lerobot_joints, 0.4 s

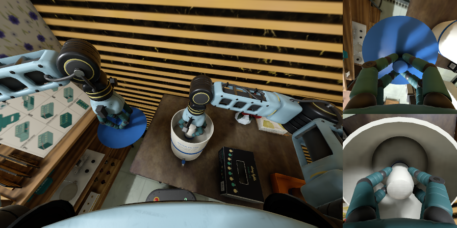R joints 75 39 -79 120 81 -97 20, 383 -95 197, 0 0 -100, 52 85 0, 29, tips 19 -22 130, 19 23 130, -19 23 130, -19 -23 131. L joints 110 58 -93 128 -73 94 -19, 359 174 301, 0 0 -100, 0 -100 0, 7, tips 19 13 130, 19 -11 130, -19 -7 130, -19 7 130. Torso joints 742. Base. Camera 129 -2 641, 61 -2 -79, -3 -100 0
{"right_j1.pos": 75.4, "right_j2.pos": 38.8, "right_j3.pos": -78.7, "right_j4.pos": 119.5, "right_j5.pos": 81.0, "right_j6.pos": -97.4, "right_j7.pos": 20.3, "right_grip.pos": 26, "right_thumb_x.pos": 19.4, "right_thumb_y.pos": -22.3, "right_thumb_z.pos": 130.4, "right_index_x.pos": 18.6, "right_index_y.pos": 23.3, "right_index_z.pos": 130.5, "right_middle_x.pos": -18.6, "right_middle_y.pos": 22.9, "right_middle_z.pos": 130.4, "right_ring_x.pos": -18.6, "right_ring_y.pos": -23.1, "right_ring_z.pos": 130.5, "left_j1.pos": 109.8, "left_j2.pos": 57.6, "left_j3.pos": -93.3, "left_j4.pos": 128.5, "left_j5.pos": -73.5, "left_j6.pos": 93.7, "left_j7.pos": -18.9, "left_grip.pos": 7, "left_thumb_x.pos": 18.6, "left_thumb_y.pos": 12.5, "left_thumb_z.pos": 130.1, "left_index_x.pos": 18.6, "left_index_y.pos": -11.0, "left_index_z.pos": 129.7, "left_middle_x.pos": -18.6, "left_middle_y.pos": -6.5, "left_middle_z.pos": 129.9, "left_ring_x.pos": -18.6, "left_ring_y.pos": 7.2, "left_ring_z.pos": 129.7, "t1.pos": 742.1, "forward.pos": 0.0, "left.pos": 0.0, "turn_left.pos": 0.0}

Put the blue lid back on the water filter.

{"right_j1.pos": 73.1, "right_j2.pos": 38.2, "right_j3.pos": -76.2, "right_j4.pos": 119.5, "right_j5.pos": 79.8, "right_j6.pos": -99.4, "right_j7.pos": 83.2, "right_grip.pos": 13, "right_thumb_x.pos": 18.3, "right_thumb_y.pos": 0.0, "right_thumb_z.pos": 121.4, "right_index_x.pos": 18.6, "right_index_y.pos": -11.3, "right_index_z.pos": 113.6, "right_middle_x.pos": -18.6, "right_middle_y.pos": -10.1, "right_middle_z.pos": 114.1, "right_ring_x.pos": -18.6, "right_ring_y.pos": 10.7, "right_ring_z.pos": 114.6, "left_j1.pos": 109.8, "left_j2.pos": 57.7, "left_j3.pos": -93.3, "left_j4.pos": 128.5, "left_j5.pos": -73.5, "left_j6.pos": 93.7, "left_j7.pos": -18.9, "left_grip.pos": 0, "left_thumb_x.pos": 17.3, "left_thumb_y.pos": 0.2, "left_thumb_z.pos": 124.9, "left_index_x.pos": 21.6, "left_index_y.pos": 11.0, "left_index_z.pos": 117.7, "left_middle_x.pos": -14.6, "left_middle_y.pos": 3.3, "left_middle_z.pos": 125.0, "left_ring_x.pos": -14.6, "left_ring_y.pos": -4.7, "left_ring_z.pos": 123.4, "t1.pos": 742.4, "forward.pos": 0.0, "left.pos": 0.1, "turn_left.pos": 0.0}
